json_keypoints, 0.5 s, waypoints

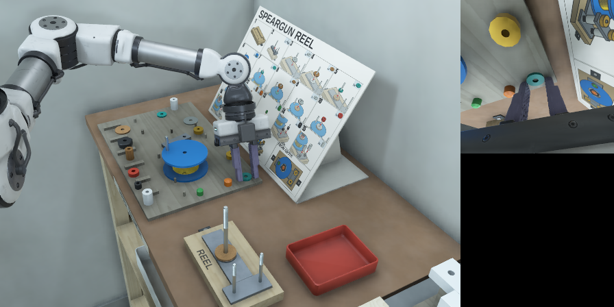R 713 -43 884, -15 -38 -91, 93 -36 0, 25. Base. Camera 191 -638 1503, 51 64 -58, 78 -62 0
{"arm": {"points": [731.1, 2.8, 993.6, 692.1, -34.5, 884.1, 733.9, -50.9, 884.0]}, "base": [0.0, 0.0, 0.000]}

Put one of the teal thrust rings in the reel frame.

{"arm": {"points": [696.1, -25.9, 1056.2, 662.1, -65.7, 946.9, 693.8, -78.0, 946.8]}, "base": [0.1, 0.0, 0.000]}
